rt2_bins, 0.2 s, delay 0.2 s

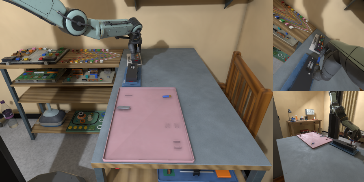R 650 465 905, 0 2 -100, 27 96 2, 23, tips 22 27 129, 22 85 131, 8 53 80, -13 49 71. Camera 433 -659 1359, 17 84 -52, 98 -22 -3

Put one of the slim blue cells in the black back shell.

0 128 128 114 128 128 128 239 128 128 128 128 128 128 128 128 128 128 128 128
